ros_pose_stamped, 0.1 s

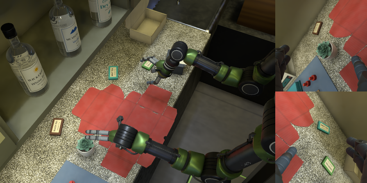R 642 -157 175, 79 -2 -62, 52 -53 68, 102, tips 0 -60 145, 12 59 146, -12 59 146. L 645 262 184, 79 3 -62, -51 -54 -67, 126, tips 0 73 146, 12 -72 147, -12 -72 147. Base. Camera 253 672 1287, 27 -51 -82, -88 -47 0
right_pose: {position: {x: 0.6416, y: -0.1574, z: 0.1750}, orientation: {x: 0.787, y: 0.434, z: 0.379, w: 0.221}}
right_gripper: {position: 0.1022}
right_thumb: {thumb_x: 0.0000, thumb_y: -0.0601, thumb_z: 0.1455}
right_index: {index_x: 0.0115, index_y: 0.0592, index_z: 0.1463}
right_middle: {middle_x: -0.0115, middle_y: 0.0592, middle_z: 0.1463}
left_pose: {position: {x: 0.6448, y: 0.2618, z: 0.1839}, orientation: {x: -0.792, y: 0.426, z: -0.376, w: 0.224}}
left_gripper: {position: 0.1261}
left_thumb: {thumb_x: 0.0000, thumb_y: 0.0732, thumb_z: 0.1456}
left_index: {index_x: 0.0115, index_y: -0.0721, index_z: 0.1467}
left_middle: {middle_x: -0.0115, middle_y: -0.0720, middle_z: 0.1467}
base: {forward: 0.0000, left: 0.0000, turn_left: 0.000}

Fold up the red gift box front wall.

right_pose: {position: {x: 0.6468, y: -0.1609, z: 0.1655}, orientation: {x: 0.788, y: 0.434, z: 0.378, w: 0.220}}
right_gripper: {position: 0.1029}
right_thumb: {thumb_x: 0.0000, thumb_y: -0.0603, thumb_z: 0.1461}
right_index: {index_x: 0.0115, index_y: 0.0598, index_z: 0.1470}
right_middle: {middle_x: -0.0115, middle_y: 0.0598, middle_z: 0.1470}
left_pose: {position: {x: 0.6482, y: 0.2614, z: 0.1776}, orientation: {x: -0.783, y: 0.433, z: -0.378, w: 0.237}}
left_thumb: {thumb_x: 0.0000, thumb_y: 0.0742, thumb_z: 0.1454}
left_middle: {middle_x: -0.0115, middle_y: -0.0721, middle_z: 0.1467}
base: {forward: -0.0003, left: -0.0003, turn_left: 0.000}
